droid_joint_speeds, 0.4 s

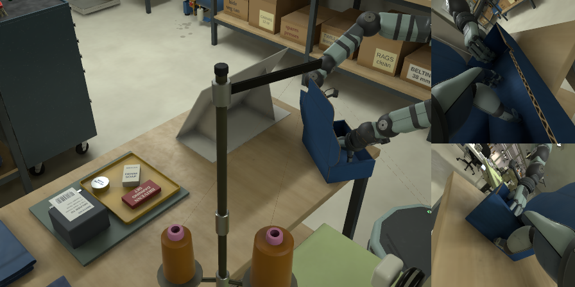R joints 93 36 54 73 4 -45 -109, 544 -103 841, 3 34 -94, 5 94 34, 4, tips 11 31 102, 14 48 103, 4 49 104, -11 52 101. L joints 109 16 37 85 3 -18 -80, 536 32 833, 3 0 -100, -29 96 -1, 79, tips 9 6 104, 17 -83 105, 2 -88 104, -11 -84 102. Torso joints 692. Base. Camera 1115 1118 1808, -12 -78 -61, -99 16 -1

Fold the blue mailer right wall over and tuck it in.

[0.00, 0.01, 0.00, 0.02, 0.00, 0.01, 0.00, 1.00, 0.000, 0.000, 0.000, 0.000, 0.000, 0.000, 0.000, 0.000, 0.000, 0.000, 0.000, 0.000, 0.00, 0.00, 0.00, -0.01, 0.00, 0.00, 0.00, 0.21, 0.002, -0.004, 0.000, 0.000, 0.000, 0.000, 0.000, 0.000, 0.000, 0.000, 0.000, 0.000, -0.001, 0.000, 0.000, 0.000]
